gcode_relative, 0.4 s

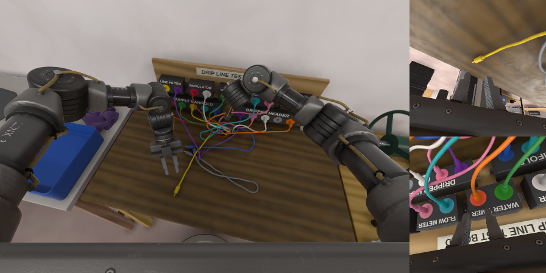R 706 -146 218, 74 -21 -64, 27 96 -1, 28. L 413 126 100, -57 -14 -81, 24 -97 0, 28. Base. Head 0 54. Camera 123 0 723, 58 0 -81, 0 -100 0

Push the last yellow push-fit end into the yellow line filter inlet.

T2 G91 G1 X-13.0 Y-9.7 Z-13.9 A-0.2 B-0.7 C-13.6 S27.8
